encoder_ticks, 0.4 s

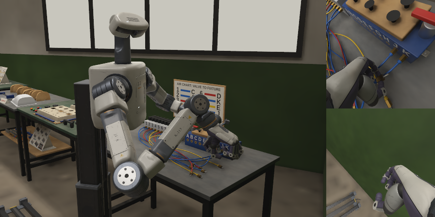R joints 27 38 -14 127 34 -104 32, 500 -256 317, 0 0 -100, 100 0 0, 16, tips 17 25 106, 17 69 108, 6 44 74, -10 41 66, -22 40 60. L joints 16 58 -35 90 44 -84 153, 463 468 52, 36 -22 -91, 55 -73 40, 1, tips 17 -35 106, 19 -58 106, 7 -45 63, -10 -43 56, -22 -42 51. Torso joints 884. Base. Camera 479 -1259 728, -19 96 -22, 98 20 0
2360,2476,1894,3497,2435,870,2414,16,17,25,106,17,69,108,6,44,74,-10,41,66,-22,40,60,2235,2704,1646,3071,2550,1095,3785,1,17,-35,106,19,-58,106,7,-45,63,-10,-43,56,-22,-42,51,884,0,0,2048

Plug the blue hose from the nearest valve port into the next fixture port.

2358,2476,1892,3494,2433,873,2413,16,17,25,106,17,69,108,6,44,75,-10,41,66,-22,40,60,2138,2767,1734,3004,2699,1187,3849,0,21,-60,88,24,-35,90,7,-45,63,-10,-43,55,-21,-42,51,885,0,0,2048
